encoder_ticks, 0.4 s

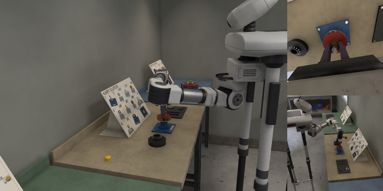R joints -32 99 83 125 78 90 97, 571 -208 106, 0 -1 -100, -18 -98 1, 26. Torso joints 637. Base. Camera 468 1145 584, 15 -95 -26, -99 -15 -4
1689,3177,2992,3465,2939,3072,3148,26,637,0,0,2048

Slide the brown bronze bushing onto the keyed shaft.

1689,3176,2992,3465,2939,3072,3148,36,637,0,0,2048
